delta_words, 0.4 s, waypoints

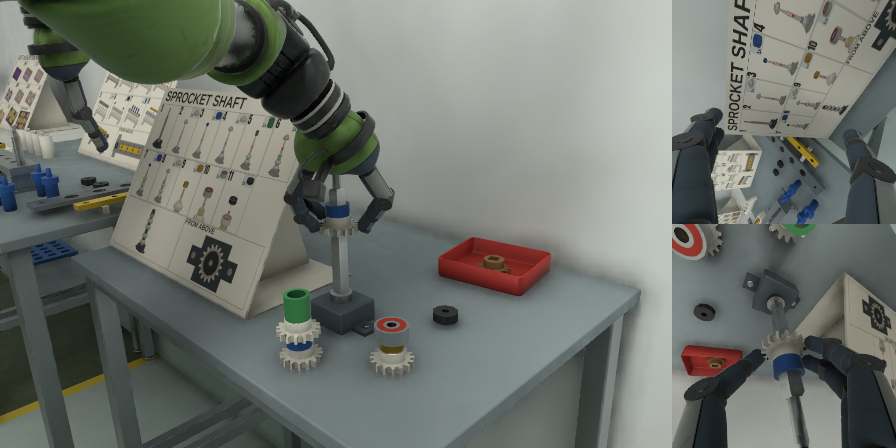R -4 214 662, 1 88 48, -97 -11 21, 41, tips 0 -30 146, 12 30 147, -12 26 147. L -323 87 879, 34 72 60, -35 69 -63, 126, tips 0 75 145, 12 -74 147, -12 -74 147. Base. Camera 350, -1 32 95, 100 4 0

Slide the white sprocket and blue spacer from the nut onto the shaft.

R down 76 near 1 close 15t500503499i500495499m500500500 L right 0 B500500500
